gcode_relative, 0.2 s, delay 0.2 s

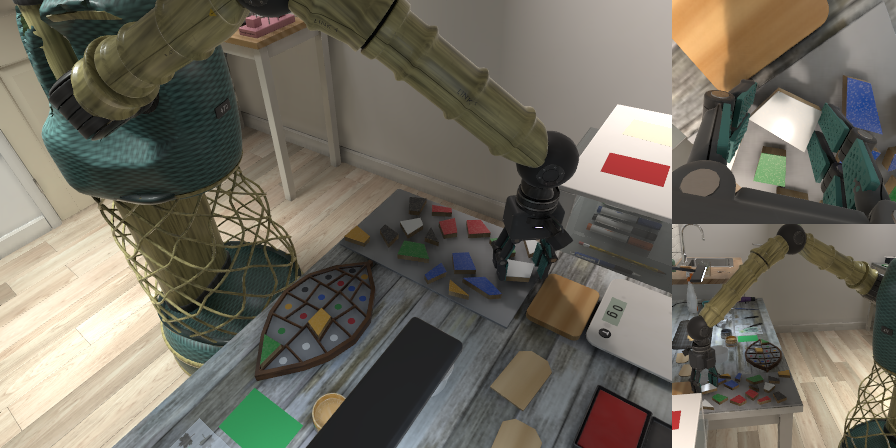R 924 -177 41, 0 0 -100, -94 -35 0, 61. Camera 868 -811 668, -34 68 -65, 93 36 -10

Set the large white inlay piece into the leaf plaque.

G91 G1 X-14.3 Y-11.4 Z8.5 A0.0 B0.0 C-1.9 S54.9
